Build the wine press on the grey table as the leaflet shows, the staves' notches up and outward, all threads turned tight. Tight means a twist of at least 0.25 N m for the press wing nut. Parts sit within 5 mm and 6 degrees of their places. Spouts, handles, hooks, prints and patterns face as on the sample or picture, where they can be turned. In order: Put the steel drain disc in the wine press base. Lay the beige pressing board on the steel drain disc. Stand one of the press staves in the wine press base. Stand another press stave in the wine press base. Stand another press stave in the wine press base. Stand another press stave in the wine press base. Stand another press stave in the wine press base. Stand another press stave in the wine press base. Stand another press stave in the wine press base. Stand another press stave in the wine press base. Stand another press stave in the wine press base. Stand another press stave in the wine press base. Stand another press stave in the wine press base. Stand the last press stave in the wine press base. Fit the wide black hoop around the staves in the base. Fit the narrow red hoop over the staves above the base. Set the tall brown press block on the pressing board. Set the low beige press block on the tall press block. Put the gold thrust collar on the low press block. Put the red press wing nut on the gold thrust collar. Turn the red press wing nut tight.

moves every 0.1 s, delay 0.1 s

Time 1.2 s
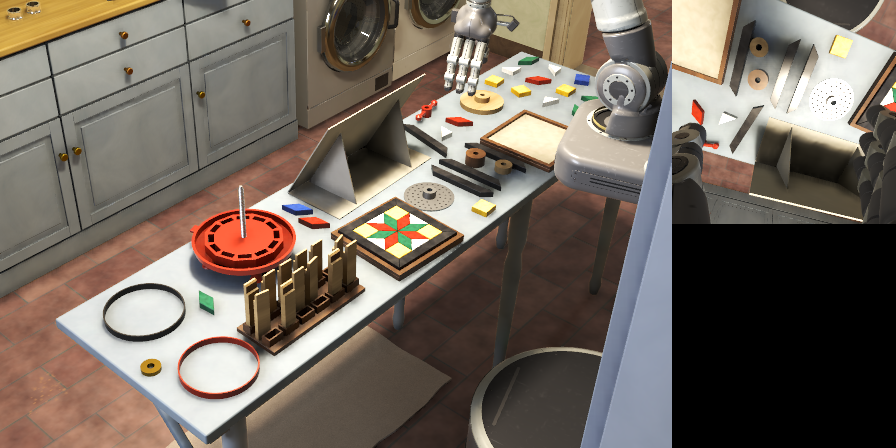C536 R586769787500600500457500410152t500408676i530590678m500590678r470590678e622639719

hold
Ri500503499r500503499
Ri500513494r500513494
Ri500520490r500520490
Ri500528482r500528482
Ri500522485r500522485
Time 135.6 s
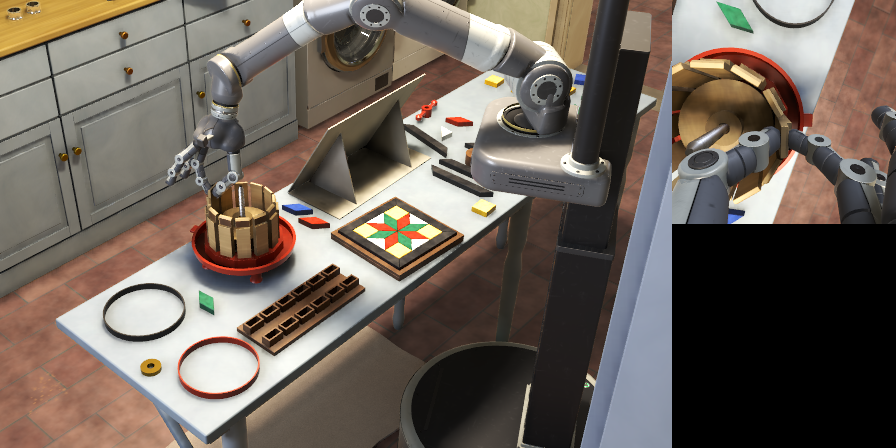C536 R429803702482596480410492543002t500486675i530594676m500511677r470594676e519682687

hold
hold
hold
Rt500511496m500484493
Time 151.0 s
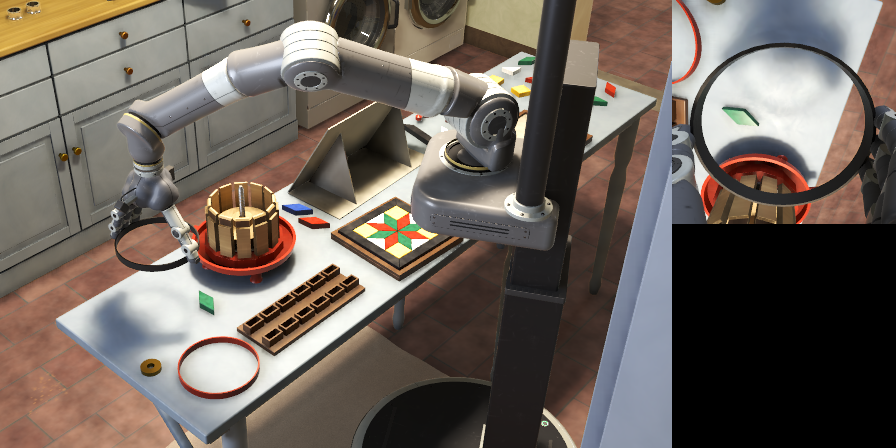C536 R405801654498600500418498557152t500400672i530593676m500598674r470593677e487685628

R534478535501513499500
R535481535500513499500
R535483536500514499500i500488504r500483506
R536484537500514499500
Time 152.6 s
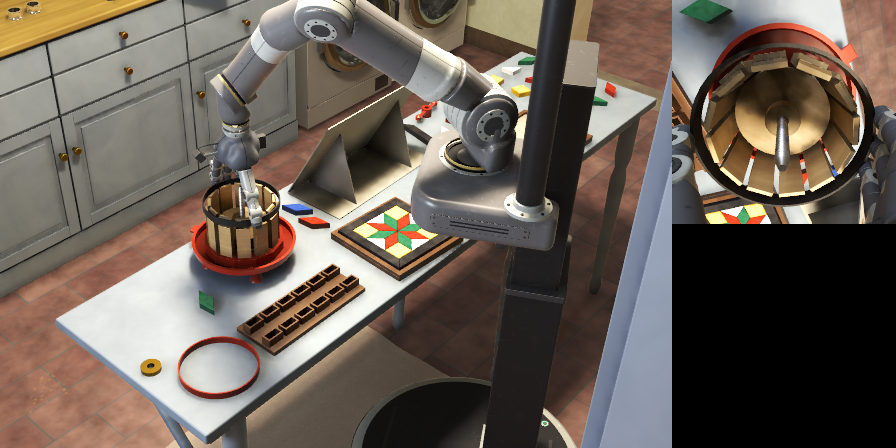C536 R445804695500600501458499591152t500400672i530593677m500597675r470593677e495667642

hold
hold
Rt500531511i500488504m500481507r500483506
R500501500t500528511i500490504m500482507r500484506
R500505500t500527510m500483506r500485505
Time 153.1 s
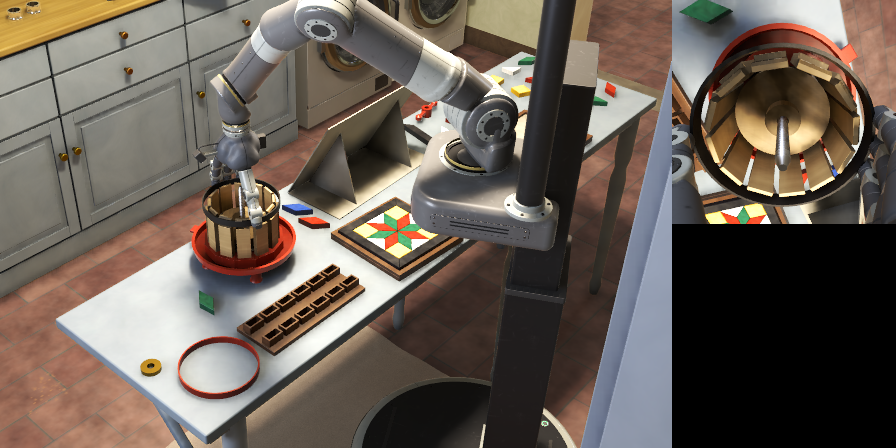C536 R445804695500600501458499591152t500400672i530592677m500597675r470592677e495667642

R500509500500501500500t500526510i500491503m500484506r500486505e495507498
R500510500t500524509i500492503
R501509498t500525509i500491503
R503507496t500527510i500490503m500483506r500485505
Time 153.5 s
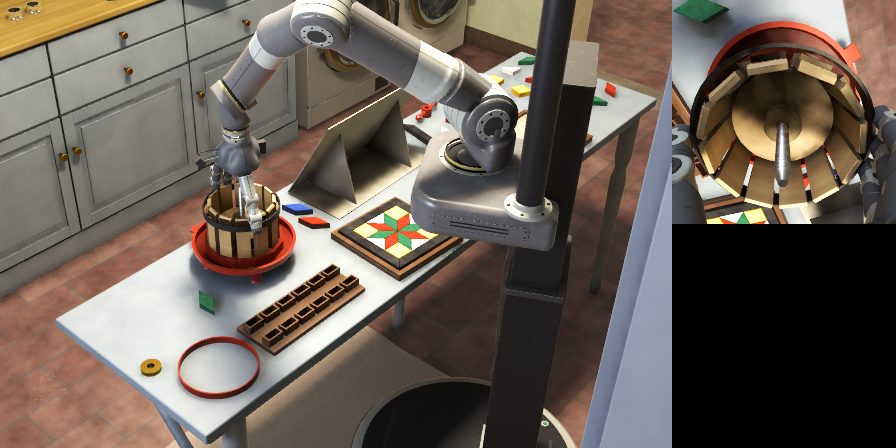C536 R445808694500600501459499591152t500400672i530592677m500597674r470593677e493670641

R503505495t500529511i500489504m500481507r500484506
Rt500530511r500483506
Rt500528510r500484505
Rt500529510i500488504r500482506
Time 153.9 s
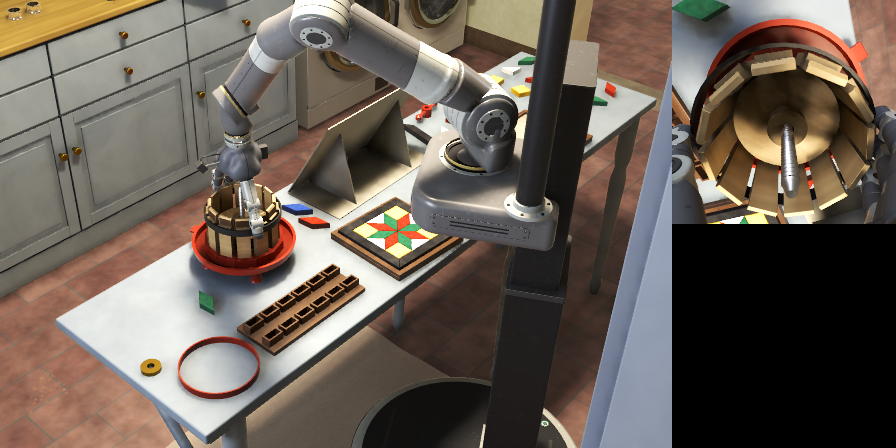C536 R446810693500600501459499591152t500401672i530593676m500597674r470593677e492670641

Rt500530511i500487505m500479508
Rt500494496i500497503m500497503r500500501
Rt500488491i500494504m500494504
Rt500486489
Rt500487490i500492504m500493504r500498501
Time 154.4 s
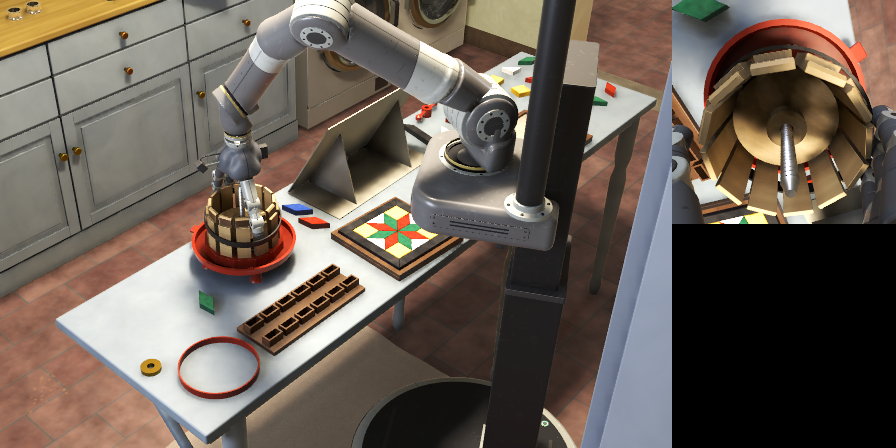C536 R446810694499600502459498591152t500395668i530592678m500597675r470594677e492670641

Rt500497498
Rt500502502i500494502m500494503
Rt500504504i500501499m500497501r500500499
hold
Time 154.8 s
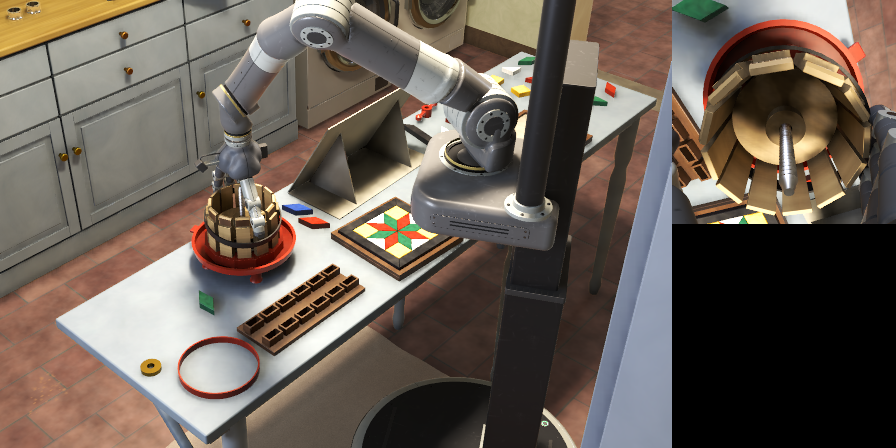C536 R446810694499600502459498591152t500389664i530591679m500596676r470593678e492670641

hold
Ri500499499m500501498
Rt500501500i500500499m500502498r500498501
Rm500502498r500497502
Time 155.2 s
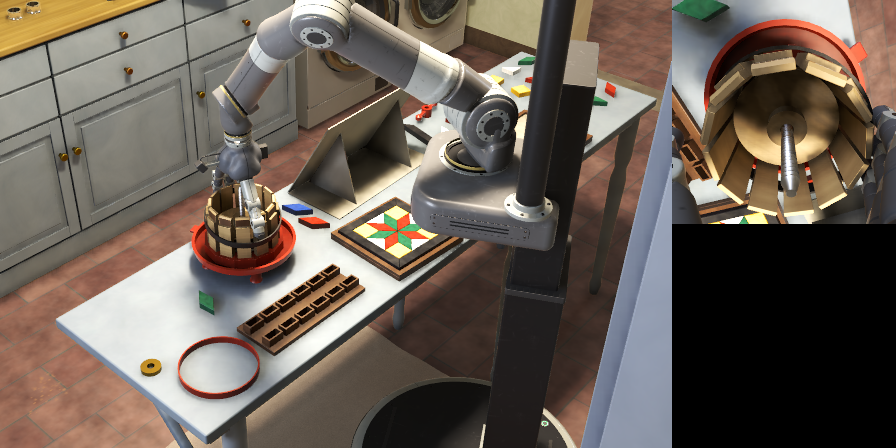C536 R446810693500600501459499591152t500391666i530593677m500598674r470594676e492670641

Ri500497501m500499500r500496503
R501499498498500499500i500495502m500498501r500494503
R501496497496500498500i500493503m500497502r500493504
R501494497492500497500
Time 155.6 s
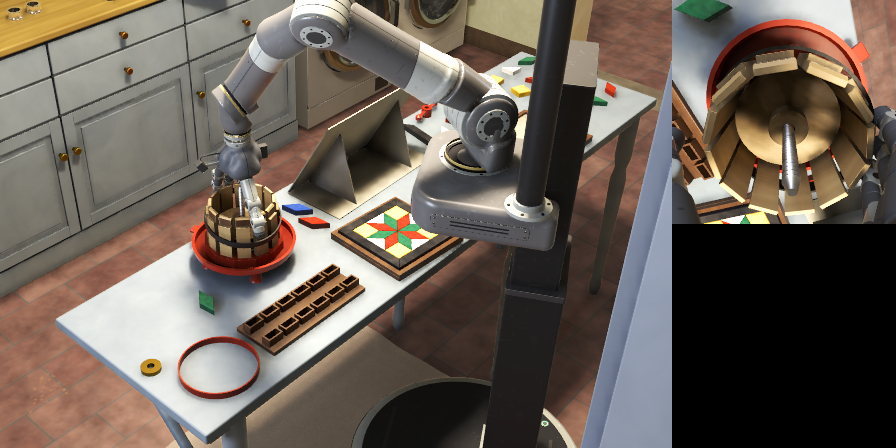C536 R446809693501600500459500591152t500392666i530594676m500599673r470595677e492670641

R500492498489500496500
R500493500487500494500i500496503m500495503r500502498
R499497501486500493500i500494504m500493504r500506496
R499501502486500494500i500491505m500491505r500506496
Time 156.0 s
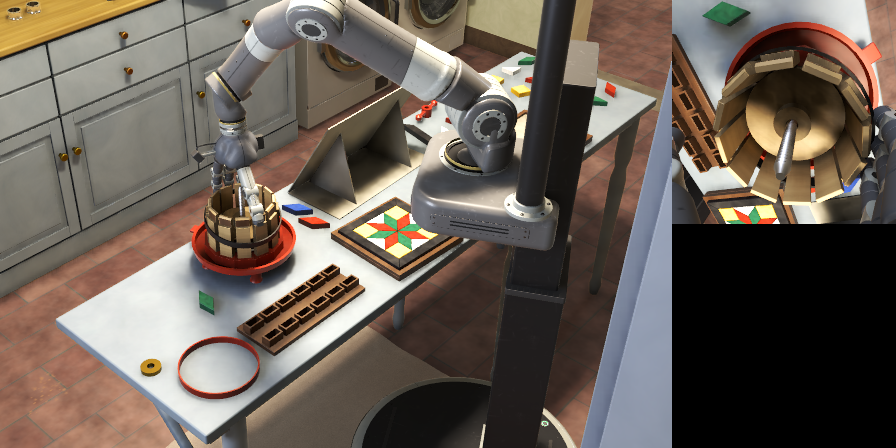C536 R446806694507598484460517590152t500392666i530595676m500600674r470596676e491671649

R499503504485500494500i500488505m500489506r500502498
R499504504485500493500i500491503m500487506r500495502
R499506503485500493500i500496501m500488505r500493503
R499508503485500494500
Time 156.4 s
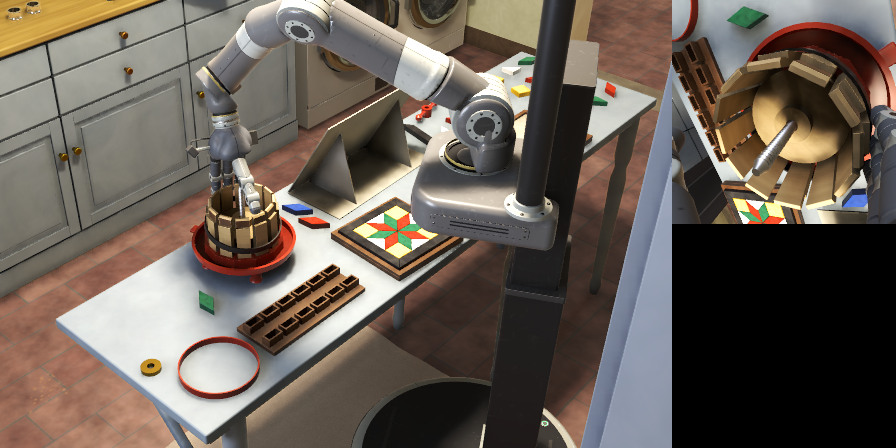C536 R444807696516593466462538584152t500392666i530593678m500597676r470598675e486678663

R499508503486501494500
R499508503487501494500i500497500m500500499r500498501
R499509502487500494500m500502498
R499508502489500495500i500496501m500502498r500497502
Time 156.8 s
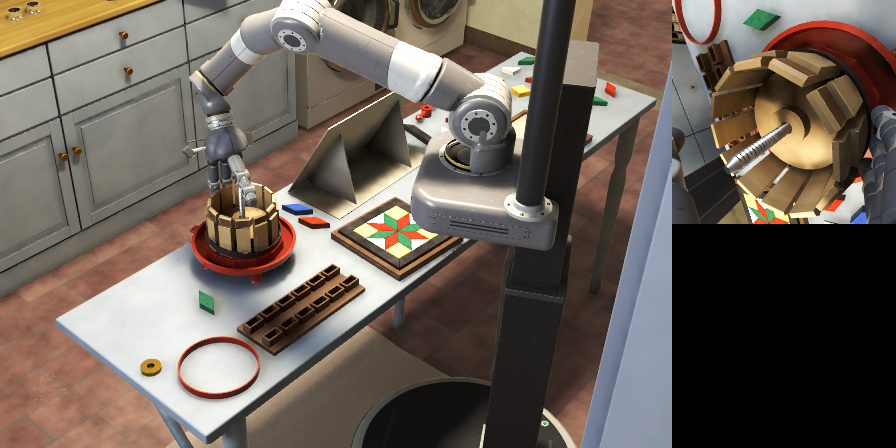C536 R443810698523584450466555576152t500392666i530594676m500599675r470595676e483689676

R499506502492501496500i500493503m500498500r500495503
R500504500494501498500i500490504m500495502r500493504
R501502499i500490505m500494503r500491505
hold
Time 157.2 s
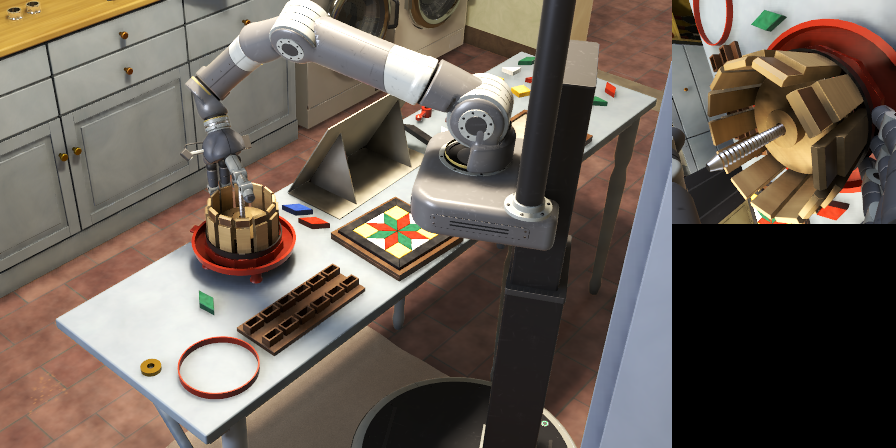C536 R443812700526578443468563571152t500392666i530593677m500598674r470595677e481698684

R501501496498500499500
hold
hold
R501502497i500500499m500500501r500501499
R501502498i500501500m500501500r500501500
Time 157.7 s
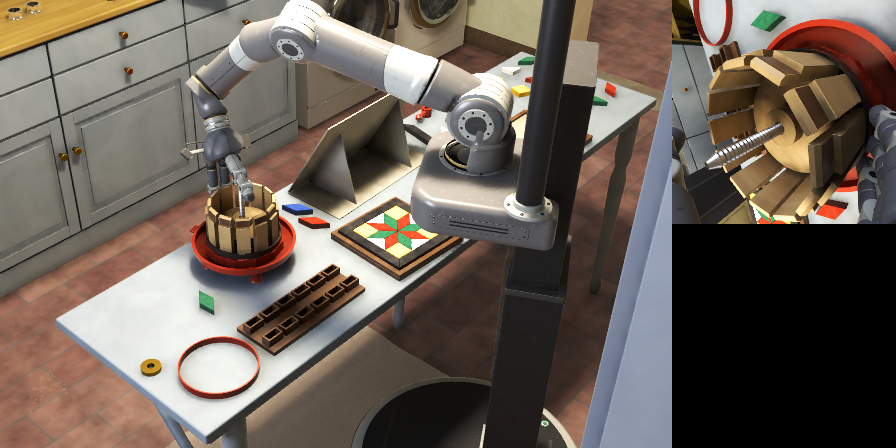C536 R443812700526578443468563571152t500392666i530592678m500597675r470593678e481698685

R500501500i500501499m500501499r500501499
R499499503t500502501
R498498505t500504502i500499500
R498495505t500506504
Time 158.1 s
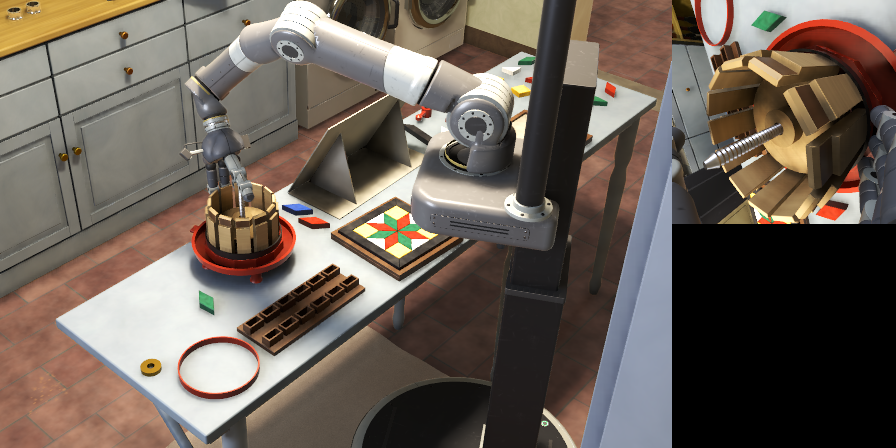C536 R442812701526577442469564570152t500393666i530593677m500598674r470594677e481700687

R498486504i500507496m500504497r500506496
R499474502t500502503i500509495r500508495
R501460500t500501501m500503498r500507495
R501451498e509469491
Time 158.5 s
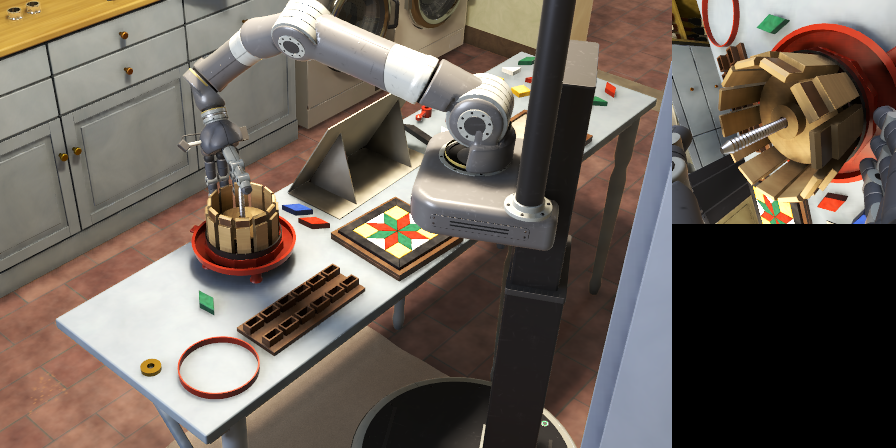C536 R442806702526577441469564570152t500397669i530598674m500600672r470598675e483696687

R500447493501499500500i500501499e510466486
R499449486502499500500t500499500r500500499e513464481
R499457473504500502500
R499468461507500503500
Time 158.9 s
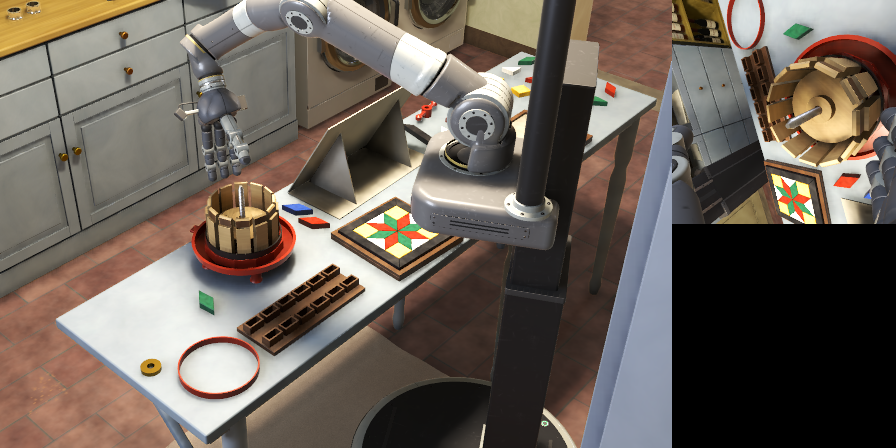C536 R442783699526578443468562571152t500397670i530601672m500601672r470601672e488681681

R499486451509499503500
R499503447509499503500
R498514448509500504500
R498519450509500504500e509490455
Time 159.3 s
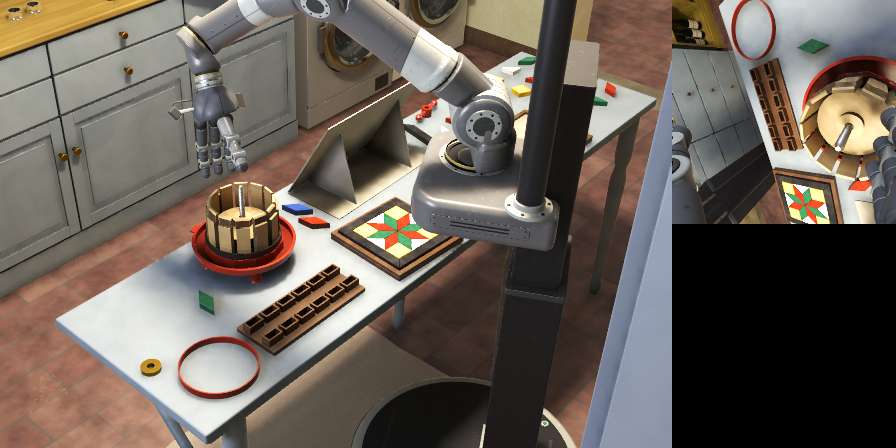C536 R441777679521586453465551578152t500396670i530601672m500601671r470601671e494666662

R499522450509500504500e508494455
R499523449509500504500
R499522450509500504500
R500522451509500505500
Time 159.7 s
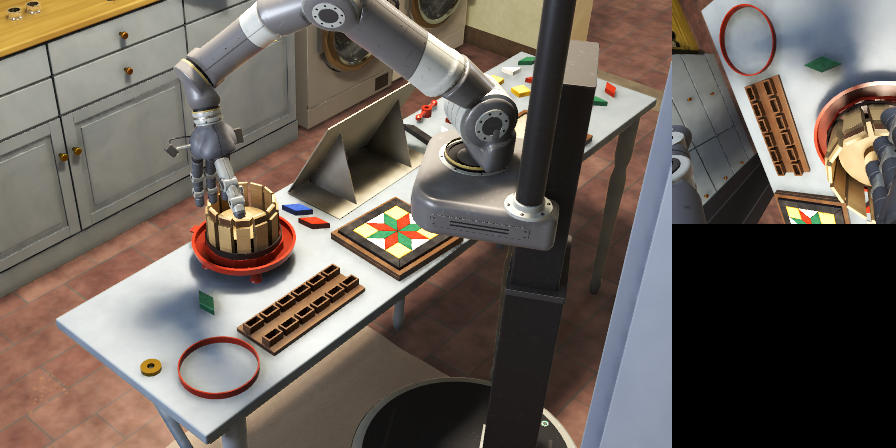C536 R440787654515593467462536585152t500396670i530601672m500601672r470601671e499663638

R500523450509500505500
R499523450509500504500
R499523450509500504500
R499524451509500505500e513514455
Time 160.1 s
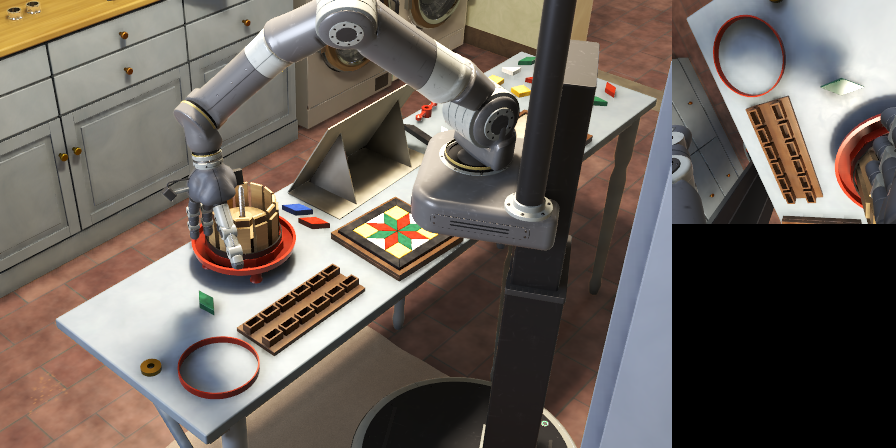C536 R440797635510597479460523589152t500396670i530601672m500601672r470601671e503664625

R499527452509499505500e512519455
R499530454508499504500e510523458
R499535459507500504500
R499539464506500504500
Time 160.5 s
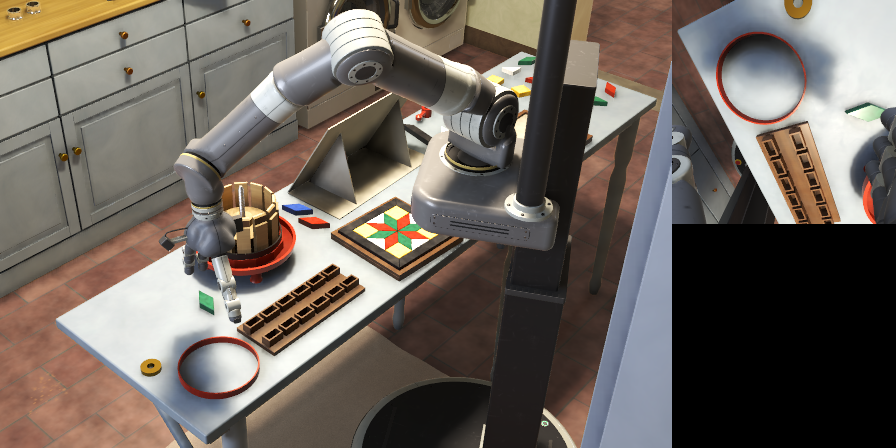C536 R439809614504600492459509591152t500396670i530601672m500601672r470601671e507673606

R500543471505500503500
R500544479504500503500
R499537489
R500526496
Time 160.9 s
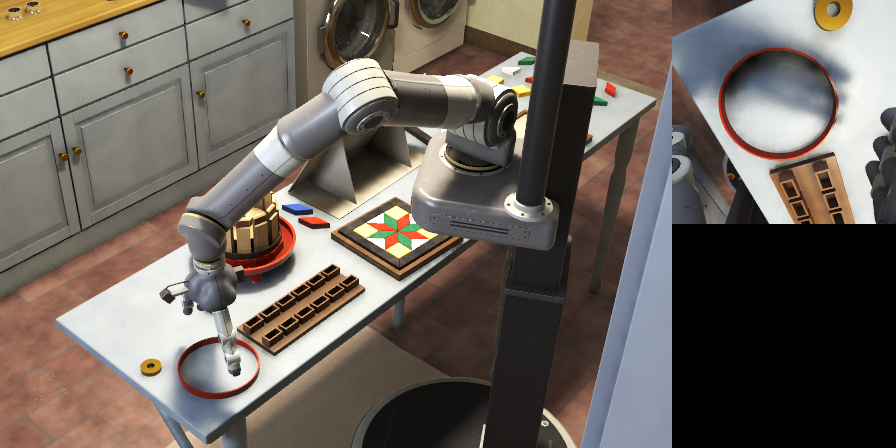C536 R439827601500600501459499591152t500396670i530601672m500601672r470601671e508688593

R500513500
hold
hold
R501499500500500500500
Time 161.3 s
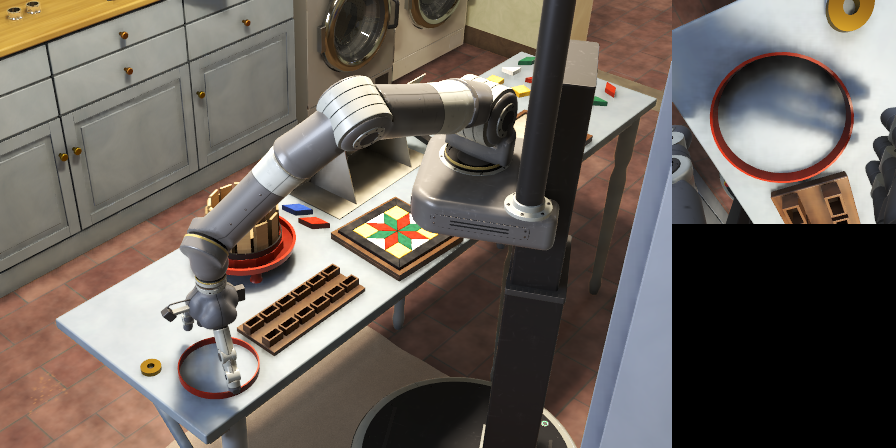C536 R439835600499600501459499591152t500396670i530601672m500601672r470601671e506693592

R500501500
R500509500
R500516500
R500517501
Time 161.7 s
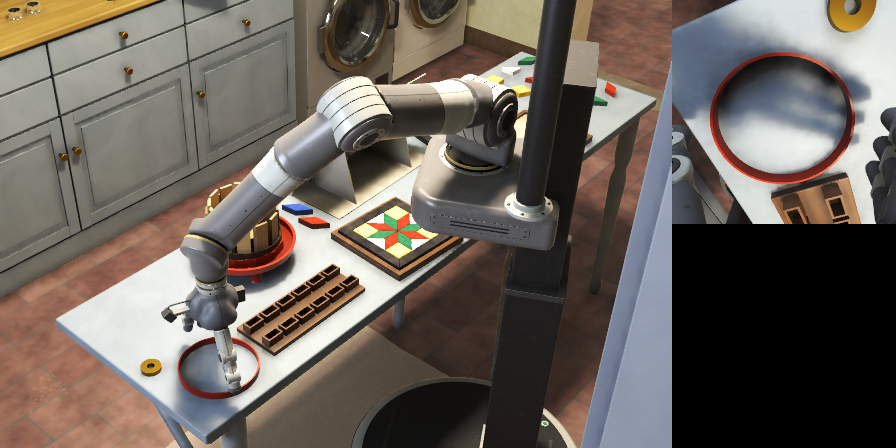C536 R439836600499600501459499591152t500396670i530601672m500601672r470601671e505694592

R500514501
R500508500
hold
hold
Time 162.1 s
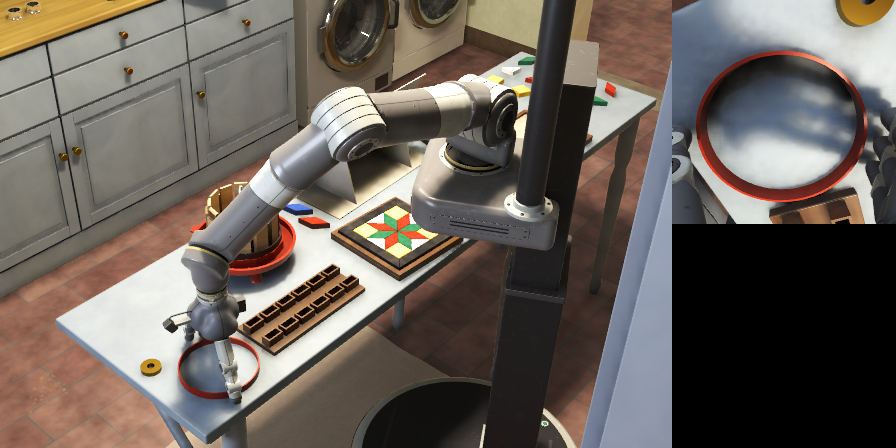C536 R439842600500600501459499591152t500396670i530601672m500601672r470601671e503698592

hold
Rt500512506i500491505m500492505r500493504
Rt500516506i500487506m500488506r500490506
Rm500488506r500490506
Rt500501501i500491503m500489503r500491504
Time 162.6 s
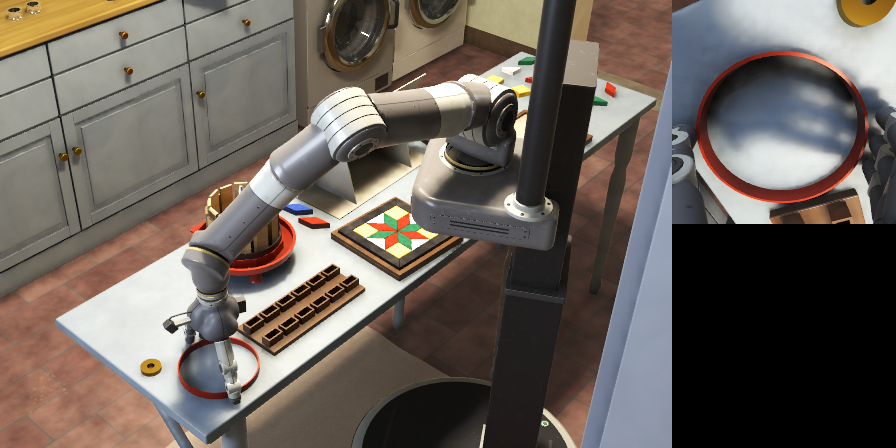C536 R439842600499600501459499591152t500404673i530595675m500596675r470596674e503698592

Rt500494497m500499500r500501499
Rt500506503i500491504m500494503r500497501
Rt500522508i500486505m500492504r500492503
Rt500527509i500485504m500489504r500488504
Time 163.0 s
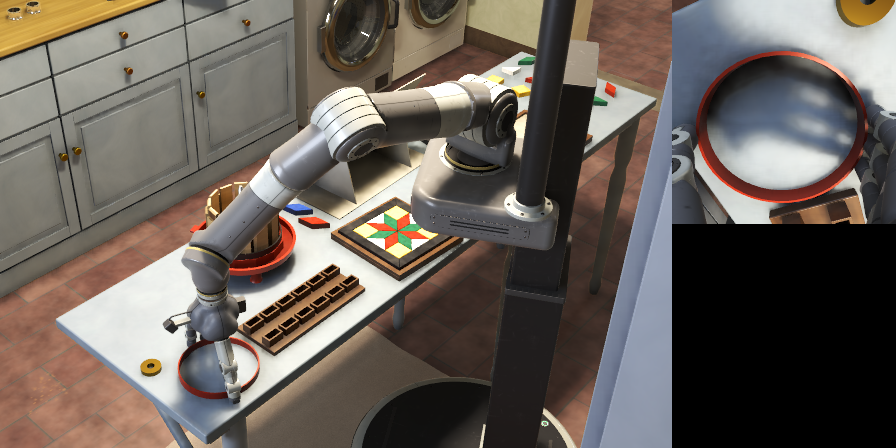C536 R439842600499600501459499591152t500404673i530587678m500592676r470591677e503698592

Rt500531510i500481503m500481506r500483505
Rt500531510i500477502r500485504
Rt500530510i500479502m500482505r500486504
Rt500529509i500481502m500484504r500488503
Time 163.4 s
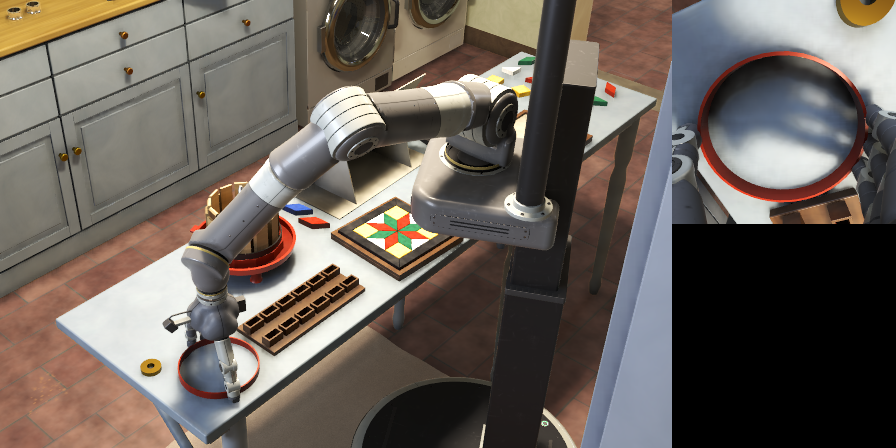C536 R439842600500600501459499591152t500406675i530585678m500591677r470586679e503698592

Rt500528509i500482503m500485504r500490503
R501495501t500526509i500484503m500487504r500491503
R500483501t500525508m500488504r500492502
R500469505t500524508i500485503m500489504r500493502e512479499
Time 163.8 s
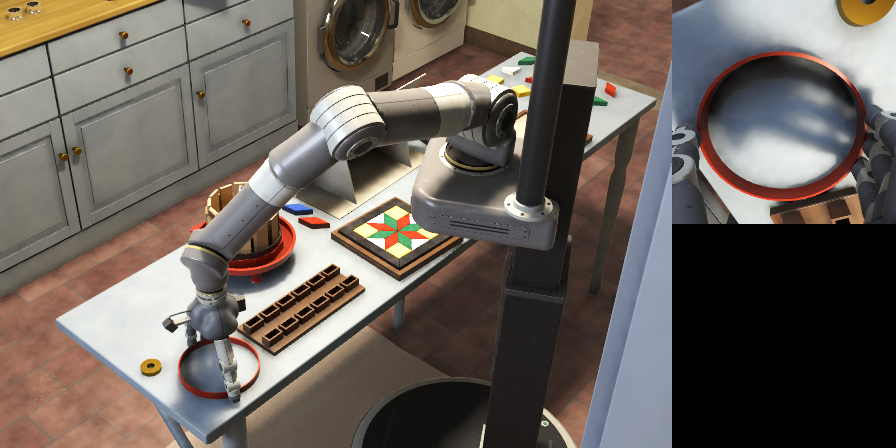C536 R439841600500600501459500591152t500405675i530584677m500590677r470585679e503697592

R501456512t500523508
R502453521500501500500
R501455530500502500500t500522508r500493502
R502461537500503499500m500489504
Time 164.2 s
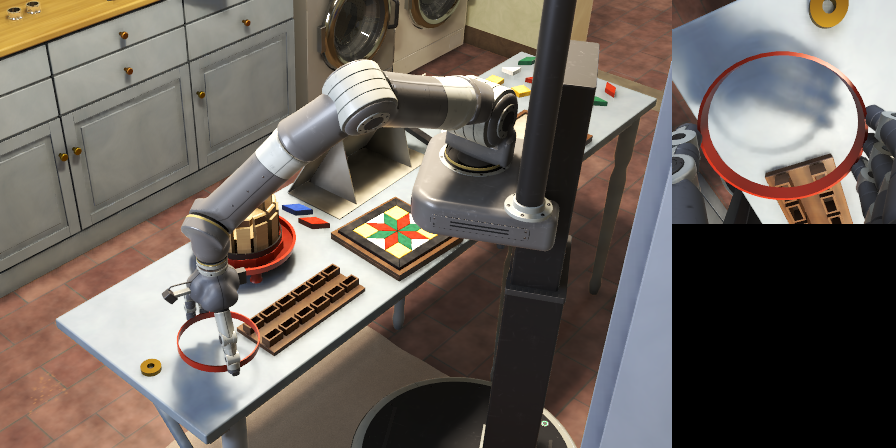C536 R439824605499600501459499591152t500405675i530585677m500590677r470585679e508684594

R503466542
R503470546501502499500
R503473547501503499500
R503476548500503500500e499483521
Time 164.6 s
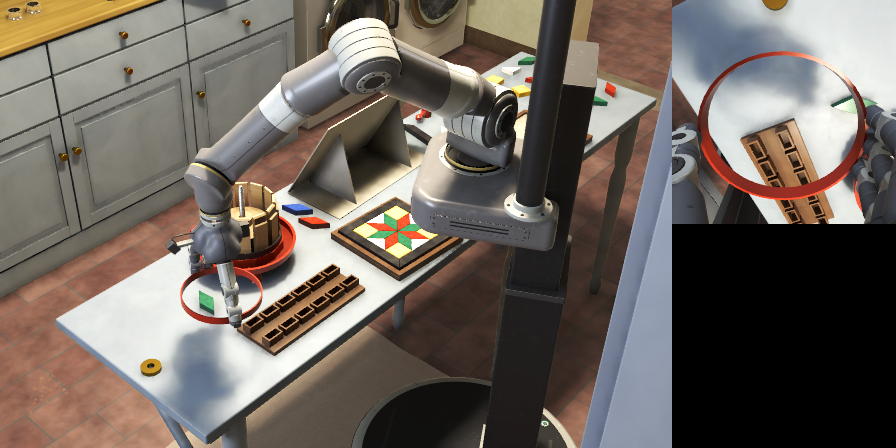C536 R441809623499600501462499593152t500405675i530585677m500590677r470586679e510671604

R503477549500503500500t500523508i500483504
R503477549
R503477549500502499500
R503477550500503499500
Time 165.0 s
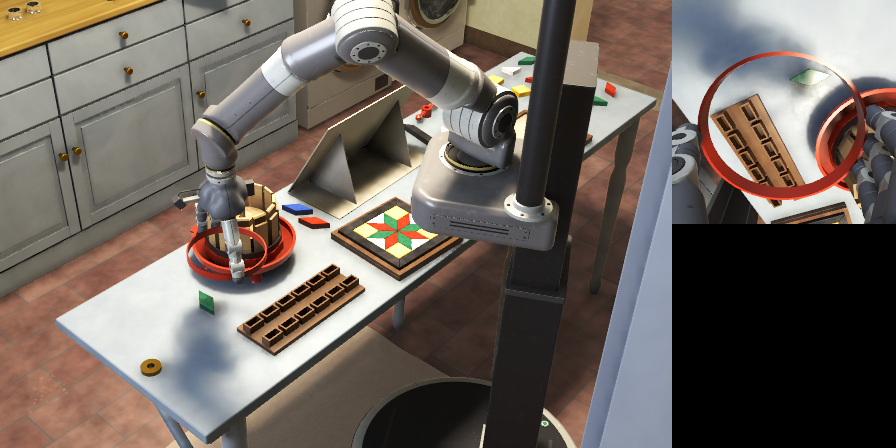C536 R442798644499600501466499594152t500405675i530585677m500590677r470586679e510663614

R503478549500503500500
R503478549501503500500
R503479550501503499500
R504485551500503499500e493497521
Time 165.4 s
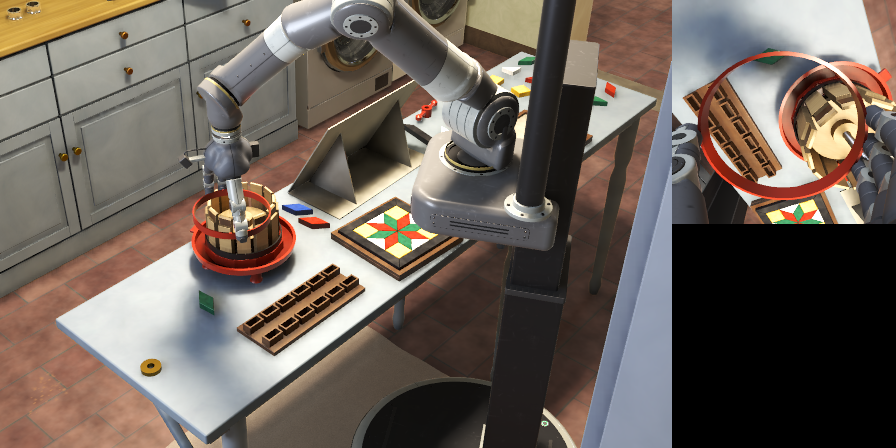C536 R443789666499600501470499595152t500405675i530585677m500590677r470586679e509657626

R503493552500503500500
R503507547500502500500
R503524537500502500500
R502532523
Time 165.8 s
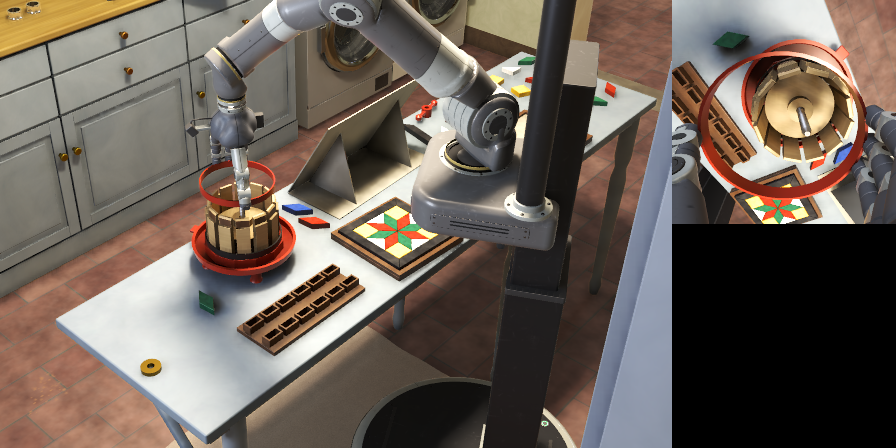C536 R445786688500600500474500597152t500405675i530585677m500590677r470586679e504658636

R500528510i500482504m500490503
R500518501
R501508499
hold
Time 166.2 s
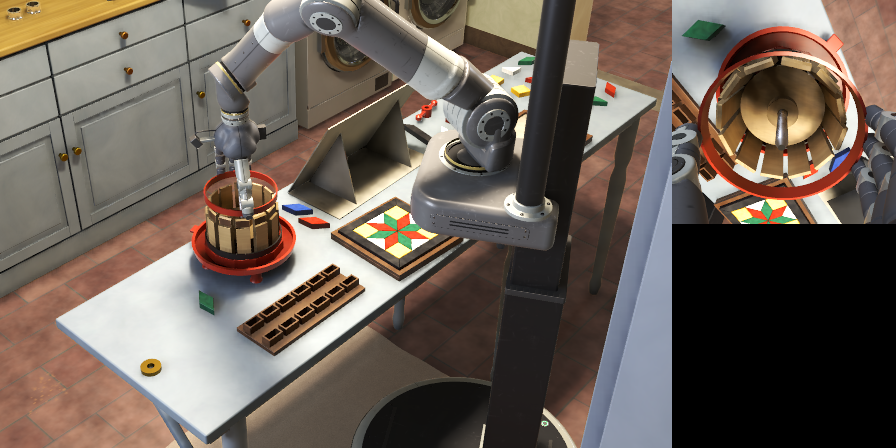C536 R445798695500600500475500597152t500405675i530584677m500590677r470586679e497664641

hold
Rt500522507i500481504r500494502
R500501500500500499500
R500505500500501498500
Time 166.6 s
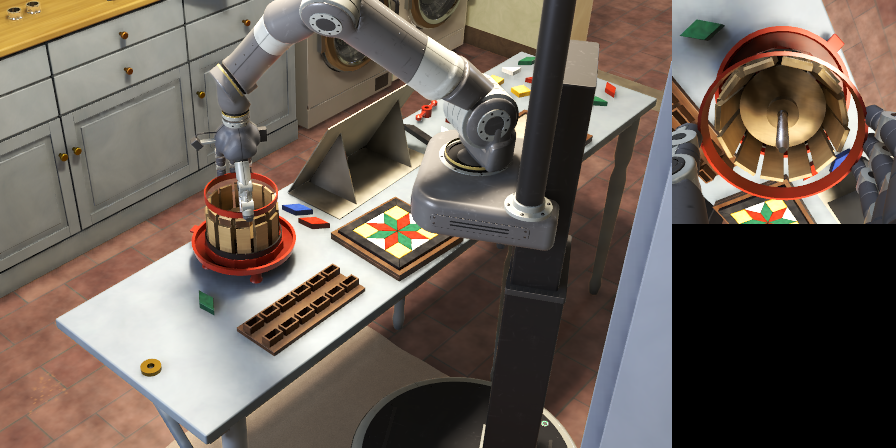C536 R445798695500600500475500597152t500405675i530585677m500590677r470586679e497664641

R499509500500501498500
R499511500t500520507m500491503
R500511500
R501510500
